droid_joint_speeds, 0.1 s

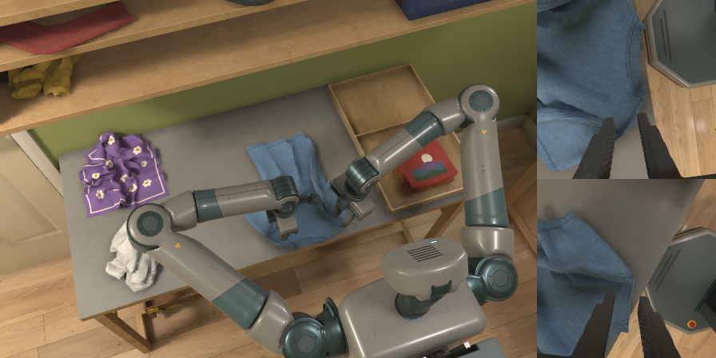R joints 112 21 -101 131 -78 70 -2, 399 -18 878, 0 8 -100, -95 -31 -3, 30. L joints 113 42 -104 137 103 -79 0, 413 169 878, 0 -1 -100, -100 3 0, 29. Torso joints 554. Base. Camera -106 368 2191, 47 -14 -87, -30 -95 -1

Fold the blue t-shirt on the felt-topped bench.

[-0.03, 0.15, -0.01, -0.28, 0.07, 0.07, -0.91, 0.77, 0.11, 0.01, -0.12, -0.32, 0.09, 0.04, 0.37, 0.77, -0.003, 0.000, 0.000, 0.00]
